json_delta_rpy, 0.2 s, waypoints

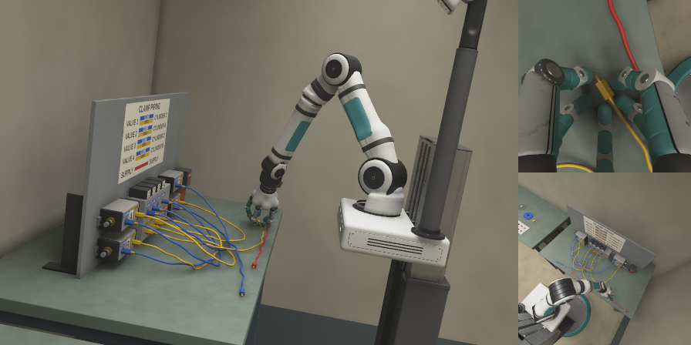R 431 -316 22, 12 -42 -90, -25 86 -44, 36, tips 0 -35 146, 24 -7 146, 13 18 147, -12 18 147, -24 -8 147. Base. Camera 285 1620 565, 9 -98 -19, -98 -12 15

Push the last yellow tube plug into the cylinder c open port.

{"arm": {"position": {"x": -0.2, "y": -0.1, "z": -1.4}, "rotation": {"roll": 0.6, "pitch": 0.2, "yaw": -0.3}, "grip": 0.18, "thumb": {"thumb_x": 0.0, "thumb_y": 0.5, "thumb_z": -0.3}, "index": {"index_x": -0.1, "index_y": 0.1, "index_z": 0.0}, "middle": {"middle_x": -2.5, "middle_y": -1.5, "middle_z": -0.2}, "ring": {"ring_x": 3.6, "ring_y": -5.7, "ring_z": -0.1}, "little": {"little_x": -0.8, "little_y": 0.4, "little_z": 0.4}}, "base": {"forward": 0.5, "left": 0.0, "turn_left": 0.0}}
